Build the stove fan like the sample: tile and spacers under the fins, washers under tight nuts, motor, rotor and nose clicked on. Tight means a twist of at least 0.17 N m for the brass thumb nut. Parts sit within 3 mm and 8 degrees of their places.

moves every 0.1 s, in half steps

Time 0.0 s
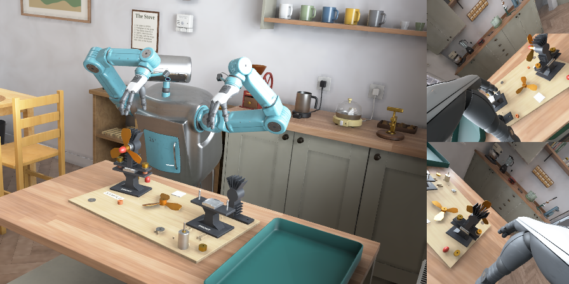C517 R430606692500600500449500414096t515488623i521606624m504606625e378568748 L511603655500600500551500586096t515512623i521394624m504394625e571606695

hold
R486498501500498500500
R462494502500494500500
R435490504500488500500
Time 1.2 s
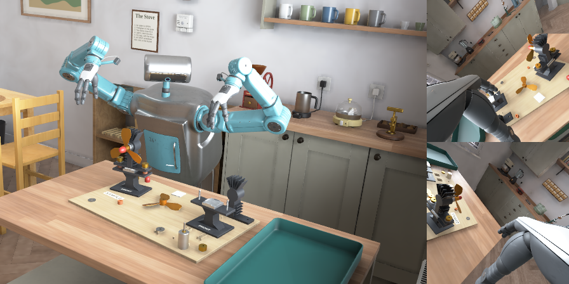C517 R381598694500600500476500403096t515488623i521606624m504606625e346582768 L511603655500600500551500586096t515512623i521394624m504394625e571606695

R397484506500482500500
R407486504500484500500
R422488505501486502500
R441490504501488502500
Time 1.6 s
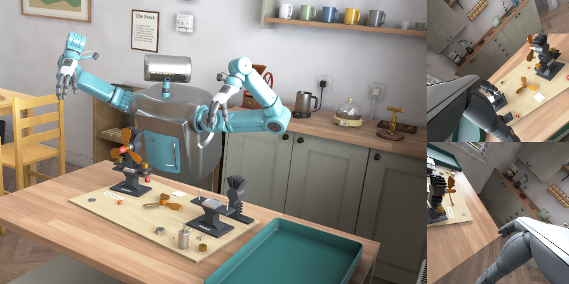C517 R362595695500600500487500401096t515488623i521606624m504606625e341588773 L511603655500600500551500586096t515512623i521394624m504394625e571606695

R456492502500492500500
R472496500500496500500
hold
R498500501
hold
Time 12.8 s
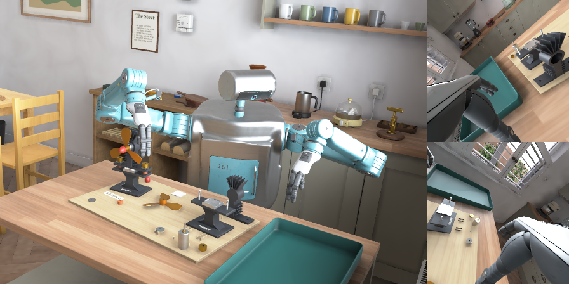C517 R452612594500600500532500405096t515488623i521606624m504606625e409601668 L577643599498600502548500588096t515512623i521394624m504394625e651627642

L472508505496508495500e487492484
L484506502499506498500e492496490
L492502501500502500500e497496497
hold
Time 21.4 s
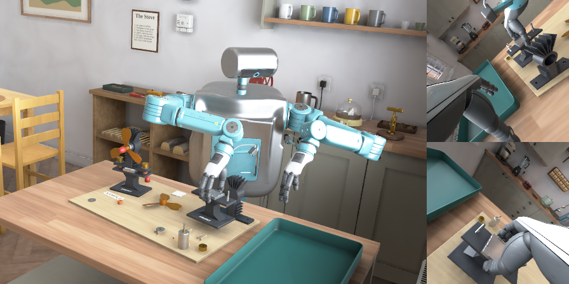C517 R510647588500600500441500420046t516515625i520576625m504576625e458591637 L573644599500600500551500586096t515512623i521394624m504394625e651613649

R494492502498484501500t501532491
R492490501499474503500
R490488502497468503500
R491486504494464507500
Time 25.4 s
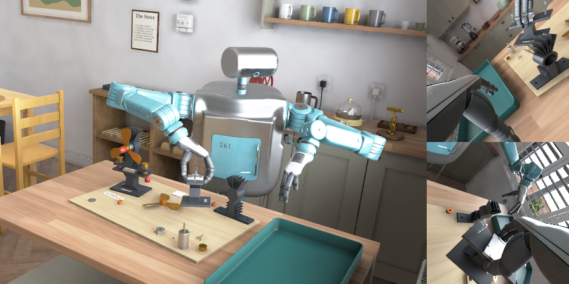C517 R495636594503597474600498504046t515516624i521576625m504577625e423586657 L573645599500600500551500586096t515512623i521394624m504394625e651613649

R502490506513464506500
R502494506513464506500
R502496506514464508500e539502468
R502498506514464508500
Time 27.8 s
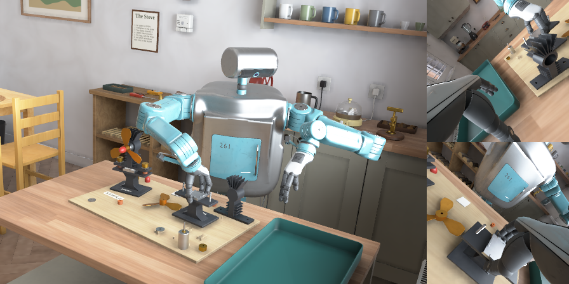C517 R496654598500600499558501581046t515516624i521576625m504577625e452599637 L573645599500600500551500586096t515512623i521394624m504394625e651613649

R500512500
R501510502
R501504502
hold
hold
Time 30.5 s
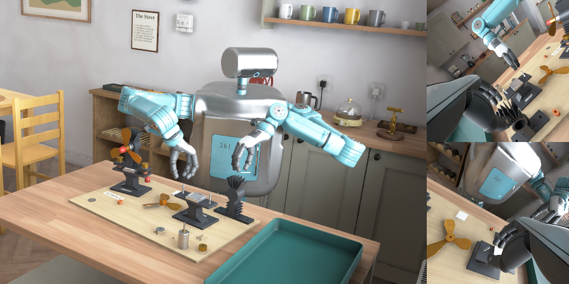C517 R480637604492600497579508560012t516537621i521561623m504568623e432587648 L530630616484598489565519573038t515480625i521428626m504428625e622613628

R411508531496536512500t499486504i500510503m500503502e424496564 L418528558512488482500t501482496i500512497m500506498e369478461
R415520529497536510500e431504564 L429552549513488484500t500498500i500502500m500501500e387496480
R417528528497536503500e434514567 L446572538512490487500t500504501i500497501e416520494
R412536528497536497500m500501500e436522572 L462586528509494490500e445538502
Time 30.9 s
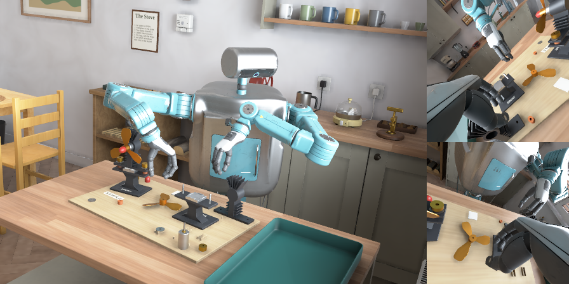C517 R461640610485599497592515537031t515524624i521571626m504570625e417588662 L515640627497600497560504580028t515474624i521432625m504430625e598613622

R407540530499536492500e440530577 L476588516506496493500m500499500e472544507
R403542532499534487500e448534574 L488578509
R407542530501532487500e456536575 L495562504
R414544527501532487500e467532564 L498548501
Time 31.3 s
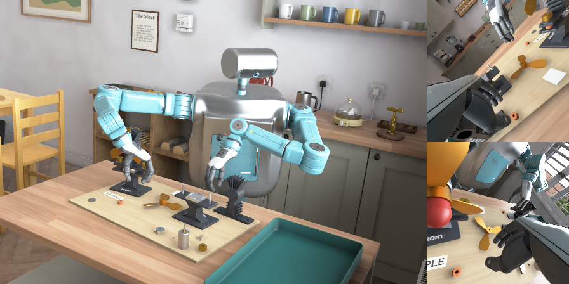C517 R442649616493600499599507513033t515523625i521571626m504571625e406595678 L512656630500600500559500581033t515477624i521430625m504429625e595621623

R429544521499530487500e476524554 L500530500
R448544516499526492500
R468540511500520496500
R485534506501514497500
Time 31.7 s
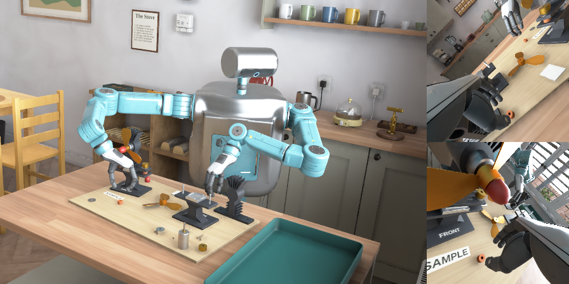C517 R430658620499600500600501494033t515523625i521571626m504571625e402599687 L512660630500600500559501581033t515477624i521430625m504429625e595623624

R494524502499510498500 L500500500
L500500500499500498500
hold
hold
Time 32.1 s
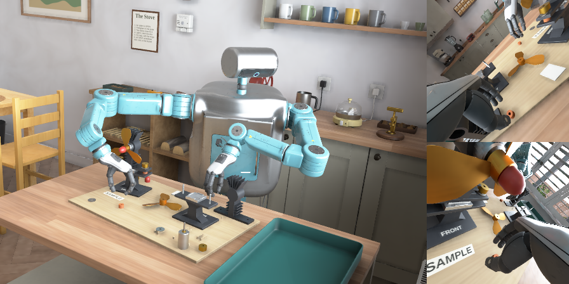C517 R430661620500600500599500489033t515523625i521571626m504571625e401600688 L512660630500600499559500581033t515477624i521430625m504429625e595623624

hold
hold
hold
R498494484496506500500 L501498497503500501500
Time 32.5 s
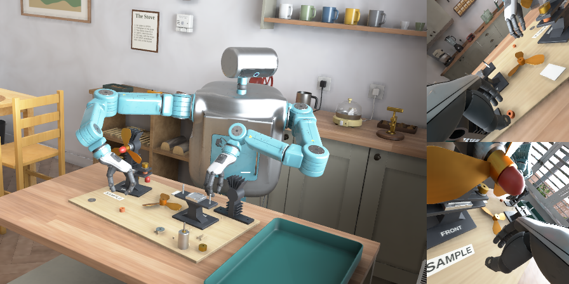C517 R430661620500600500599500490033t515523625i521571626m504571625e401600688 L512660630500600499559500581033t515477624i521430625m504429625e595623624

R496490467493514498500
R500496455498520494500 L501498497
R506502450503524492500
R518498452506524498500
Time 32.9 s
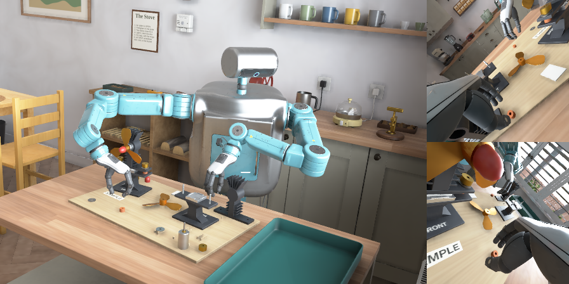C517 R430660612503600498597496477033t515523625i521571626m504571625e403601684 L512660629500600500559500581033t515477624i521430625m504429625e595623624

R524490458505522502500
R521496470502516506500
R513506484500510504500
R507508495499506503500 L500500500
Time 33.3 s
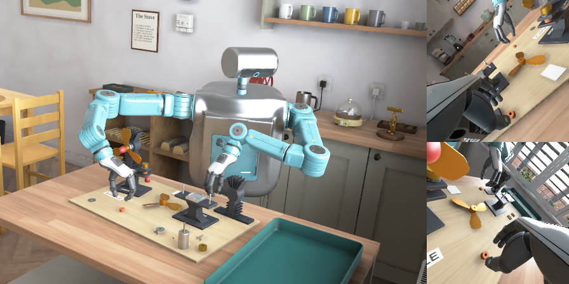C517 R434659605501600501594499465033t515523625i521571626m504571625e404600680 L512660629500600500559500581033t515477624i521430625m504429625e595623624

hold
hold
hold
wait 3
R498502501
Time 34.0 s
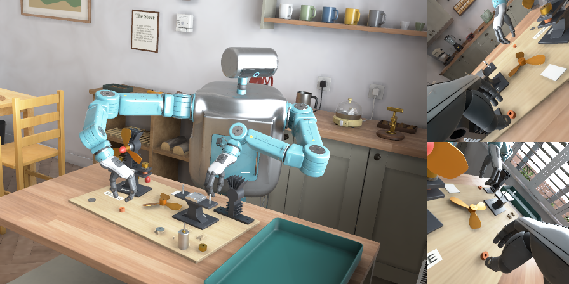C517 R434660605500600500593500464033t515523625i521571626m504571625e404600680 L512660629500600500559500581033t515477624i521430625m504429625e596623624

hold
R498500501
hold
hold
hold
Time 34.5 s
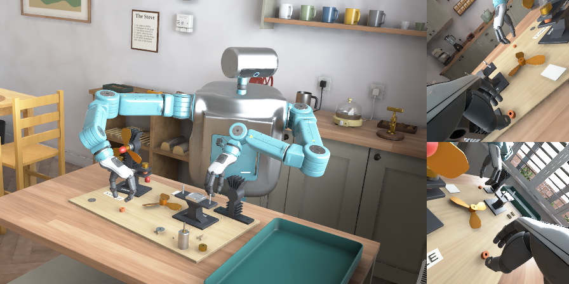C517 R434660606500600500593500464033t515523625i521571626m504571625e404600680 L512660629500600500559500581033t515477624i521430625m504429625e596623624

R503518497499500503500 L501520502
R504536494e505504485 L501538502
R503544497 L503544501
R499538498 L502540499
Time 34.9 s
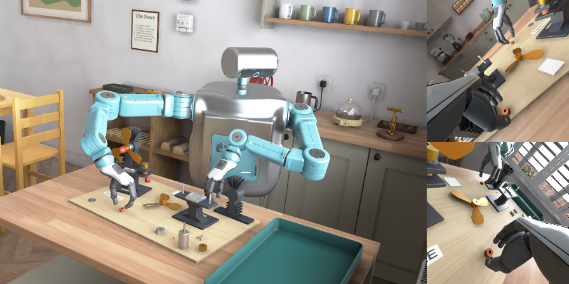C517 R434667605499600500593501464033t515523625i521571626m504571625e405601679 L513667630500600500559500581033t515477624i521430625m504429625e596626625

R500532500 L500532500
R502522499 L499522498
R500512500 L500512500
hold
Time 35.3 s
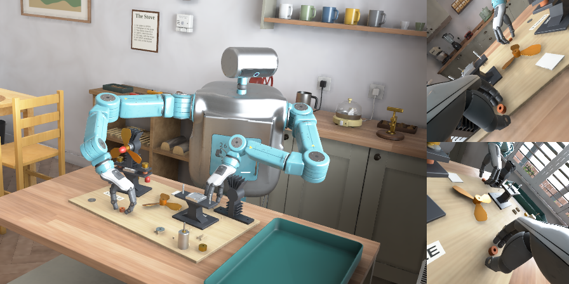C517 R435671605500600500593500464033t515523625i521571625m504571625e405603678 L513671630500600500559500581033t515477624i521429625m504429625e597629626

hold
Rt500504500i500497500m500497500 L500502500t500497500i500503500m500502500
Rt500506500i500495500m500495500 Lt500495500i500505500m500505500
Rt500506500i500494500m500495500 Lt500495500i500505500
Rt500505500i500494500m500495500 Lt500495500i500506500m500505500
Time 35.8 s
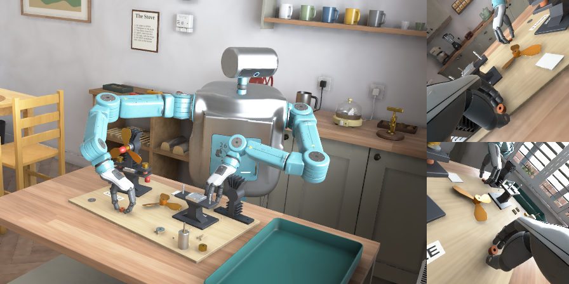C517 R435671605500600500593500464024t515528625i521567626m504567625e405603678 L512671630500600500559500581026t515473624i521433626m504433625e597629626

Rt500505500i500494500m500495500 Lt500496500i500506500m500505500
Rt500504500i500493500m500495500 Lt500496500i500506500m500505500
Rt500505500i500493500m500495500 Lt500496500i500507499m500505500
Rt500505500i500492499m500495500 L500502500499500498500t499496500i500507499m500505500
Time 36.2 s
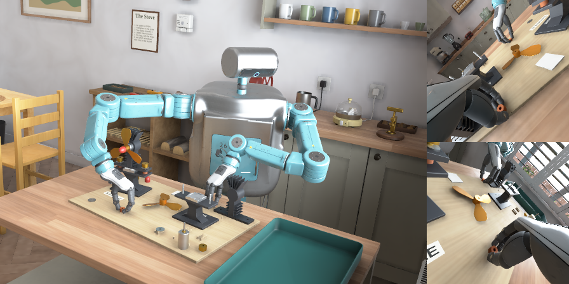C517 R435670605500600499593500464013t516533625i521562626m504561625e405603678 L512671630500600500559500581014t516468624i521439626m504439625e597629626

Rt499500500i500497499m500495500 Lt499496500i500506500m500505500
Rt500500499m500495500 Lt500499500i500501500m500500499
Rm500495500 Lt501495498i500502499m500500499
Rt501507498i500495498m500500499 Lt501491497i500504498m500502499
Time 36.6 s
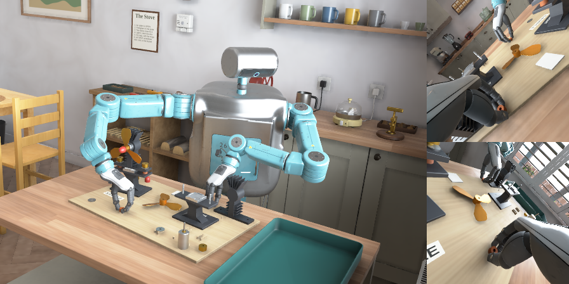C517 R435671605500600500593500464011t515531625i521560626m504555626e405603678 L513671629500600500559500581012t515468625i521441626m504441625e597629626

Rt501512498i500492498m500500499 Lt501489497i499506498m500503499
Rt501515496i500491497m500499498 Lt501491497i499507497
Rm500497498 Lt501491497m500504498
R500498500 L500496500
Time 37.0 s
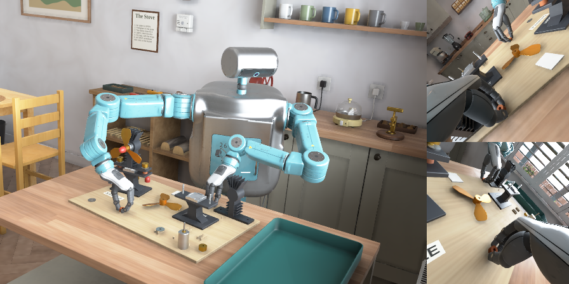C517 R434671605499600500593500464009t515534625i522560626m504556625e405603678 L512671630500600500559500581010t516466624i521442625m504441625e597629626

R501492502t502512497 L500490500t500494499i500505499m500503500
R500486500 L500484500
R500482500 L500482500m500503499
R500480500i498490497m500498500 L500480500
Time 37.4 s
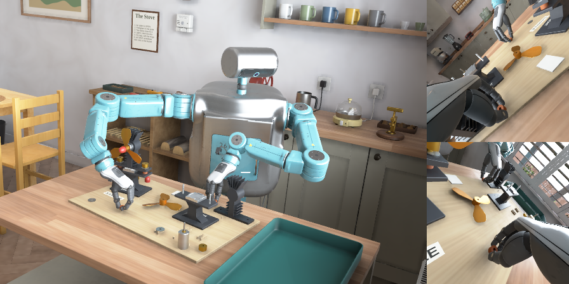C517 R434668605499600500593500464008t514535625i522560626m504555624e405602678 L513668630500600500559500581010t515467624i521442625m504442626e597628626

R500478500 L500480500
R500480500 L500480500
R500482500 L500482500
R500488500 L500486500
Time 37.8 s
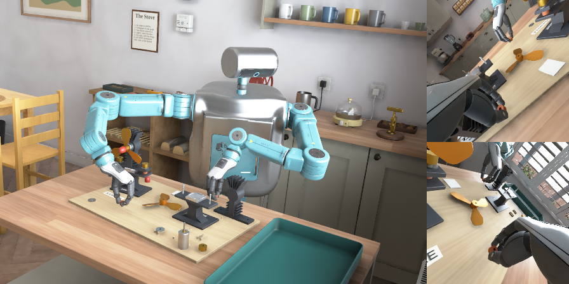C517 R434664605499600500593501464008t515535625i521561626m504555625e405601679 L513664630500600500559500581010t515467625i521442625m504442625e596626625

R500492500 L500492500
L500496500
hold
hold
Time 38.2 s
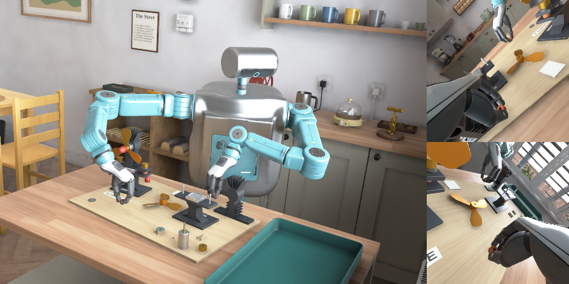C517 R434663605499600500593501464008t515535625i521561626m504555625e404600679 L513663630500600500559500581010t515467625i521442625m504442625e596625625

hold
R491488493504506499500 L495484487e498484494
R486474486507512497500 L490466474500498500500e493472492
R493458481511516496500 L484450459500494500500e486464491
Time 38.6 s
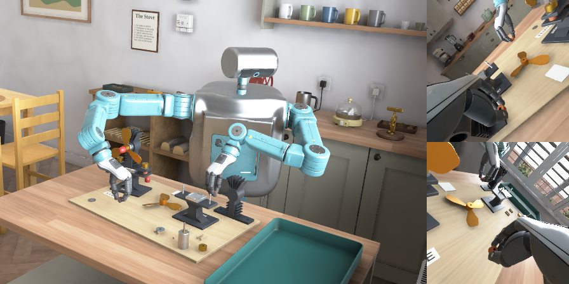C517 R433659603501600503591501459008t515535625i521561626m504555625e405600678 L511658626500600500558500581010t515467625i521442625m504442625e595623624

R511448483514518497500 L480440450498492501500e483462489
R534446489512524502500e505466496 L480438437495496504500e490462491
R554448496505530507500 L480442426492504507500
R563450503499534509500 L487450417493510509500
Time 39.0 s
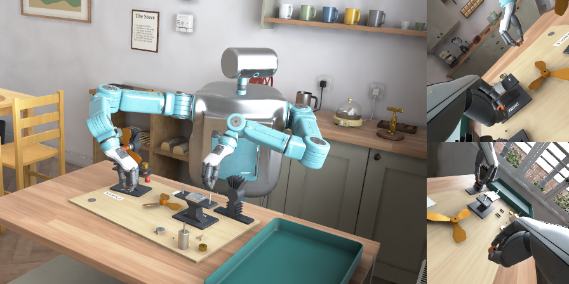C517 R441648602500600509582505443008t515535625i521561626m504555625e406594677 L507646612497600497558504582010t515467625i521442625m504442625e593615622

R565454507495536510500 L493458412497512508500t500492497m501502499
R565458507495536510500 L499464416501508502500
R568460508495536509500 L502468424503500497500t500491497i499506498
R569460512494536507500e510456503 L503480437505496496500m500503499
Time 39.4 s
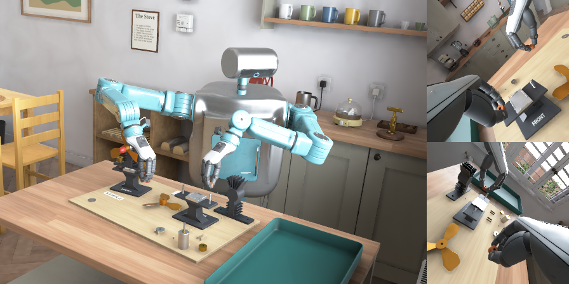C517 R454640603494600506564508424008t515535625i521561626m504555625e406587680 L507639595497600498560504580010t515466624i521442625m504441625e595611622

R570460513493536505500 L503496447507496495500t501490497m500504498
R569460518492534501500 L502512467505496496500
R566466519493532494500 L500522485
R551472521494528490500 L500518496
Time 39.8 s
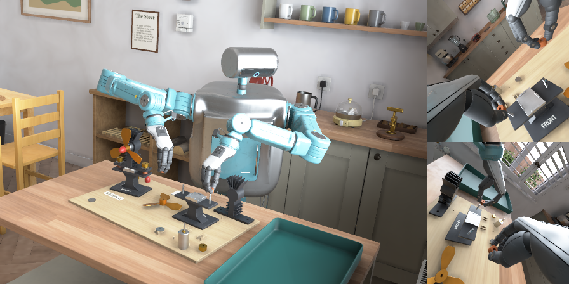C517 R468632607496600502544503410008t515535625i521561626m504555625e408579680 L507641589499600501559500581010t515466624i521442625m504442625e592610622

R540478519496524489500
R526484516497518493500 L500500500
R517492511500512496500
R509496505
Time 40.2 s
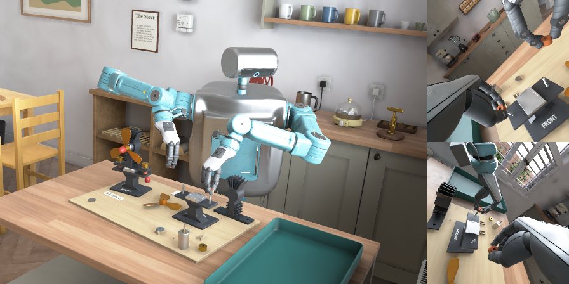C517 R473629610500600500534500406008t515535625i521561626m504555625e409577680 L508642589499600501559500581010t515466624i521442625m504442625e593611622

R503498501500502500500
hold
hold
hold
L500502504498500501500
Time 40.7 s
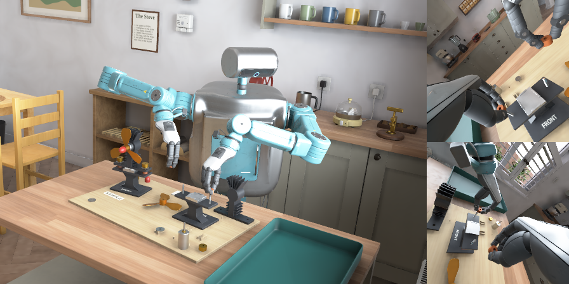C517 R473629610500600500533500406008t515535625i521561626m504555625e409576680 L507642589499600501559500581010t515466624i521442625m504442625e593611622

L497502510497500503500
L498502507497500503500
hold
hold
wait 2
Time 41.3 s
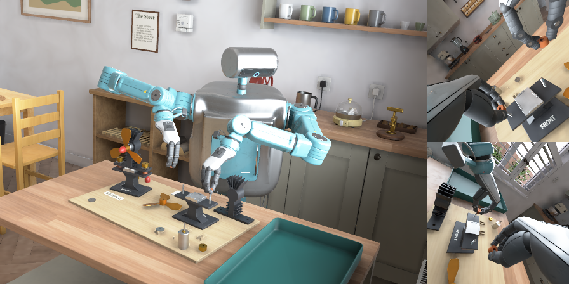C517 R473629610500600500533500406008t515535625i521561626m504555625e409576680 L507642590497600499559502581010t515466624i521442625m504442625e594612622

L500506500
L500512500
L500516500
L502520499
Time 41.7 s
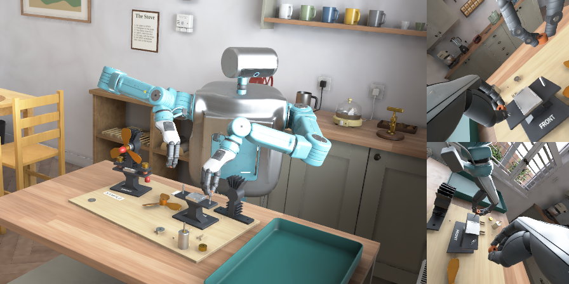C517 R473629610500600500533500406008t515535625i521561626m504555625e409576680 L507644590497600499559502581010t515466624i521442625m504442625e594613622

L502526499
L500528500i500507498e507510502
L501528502e506508500
L500524500
